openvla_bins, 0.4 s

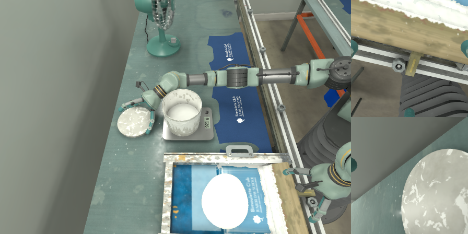R -192 -3 898, -75 65 7, 38 35 86, 142, tips 0 -82 144, 87 44 136, -87 44 136. L 420 228 623, 8 56 82, -68 -58 46, 142, tips 0 82 147, 71 -41 147, -71 -41 147. Camera 775, -7 -56 -82

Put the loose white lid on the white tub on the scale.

127 125 125 128 128 128 255 128 128 128 128 128 128 128 128 128 128 128 128 128 128 128 255 128 128 128 128 128 128 128 128 128
